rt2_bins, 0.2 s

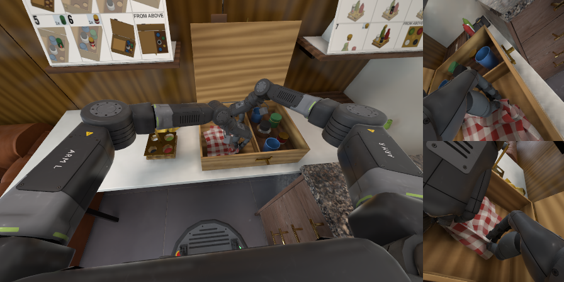R 576 -169 55, 0 0 -100, 14 99 0, 0, tips 14 34 124, 24 50 125, 6 49 126, -10 43 56, -22 42 51. L 444 -170 57, 0 0 -100, -4 100 0, 0, tips 13 -35 125, 23 -47 125, 6 -49 125, -10 -43 56, -22 -41 51. Base. Camera 87 -9 583, 60 -6 -80, -9 -100 0

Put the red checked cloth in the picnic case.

0 128 116 119 128 128 128 255 128 128 128 128 128 128 128 128 128 128 128 128 128 128 128 128 116 119 128 128 128 255 128 128 128 128 128 128 128 128 128 128 128 128 128 128 128 128 128 128
